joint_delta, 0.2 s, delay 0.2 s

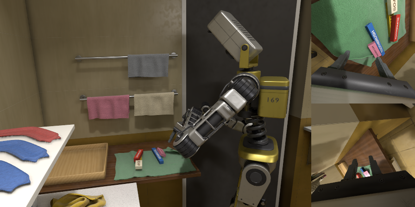R joints -6 5 -23 129 -8 -77 -75, 413 -110 94, 69 11 -71, -70 -11 -70, 34. L joints 42 28 -76 123 19 -103 -19, 375 77 76, 47 8 -88, 88 -16 46, 77. Torso joints 487. Base. Camera -9 1129 571, 42 -88 -23, -91 -42 -3

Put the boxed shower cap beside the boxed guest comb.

R500500500500501500500500 L570465476417572501346507 B500500500
